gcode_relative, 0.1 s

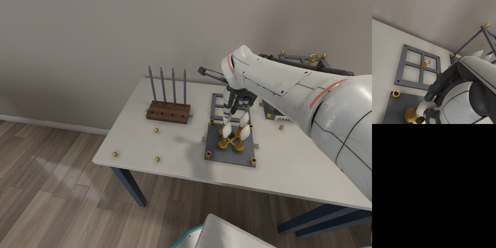R 533 252 992, -8 2 -100, 99 -11 -8, 13, tips 21 49 176, 34 82 178, 8 84 178, -14 58 83, -30 58 75. Base. Head 27 49. Camera 10 192 1487, 58 29 -76, 45 -89 0

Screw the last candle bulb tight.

G91 G1 X0.3 Y0.2 Z-0.1 A0.2 B0.0 C-9.6 S0.5
M100 (ring) -1.0 0.4 -1.0
M100 (little) -0.4 0.5 -1.5
